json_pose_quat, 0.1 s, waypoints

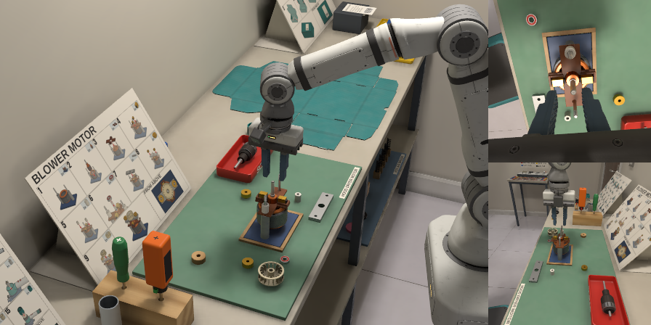R 545 44 174, 0 0 -100, 97 -26 0, 28. Camera 421 1345 1067, 12 -82 -55, -99 -14 0
{"arm": {"position": [0.545, 0.044, 0.174], "rotation": [0.001, 0.792, 0.610, 0.002], "gripper": 0.028}}

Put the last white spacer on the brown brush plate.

{"arm": {"position": [0.523, -0.012, 0.160], "rotation": [0.000, 0.791, 0.612, 0.001], "gripper": 0.029}}
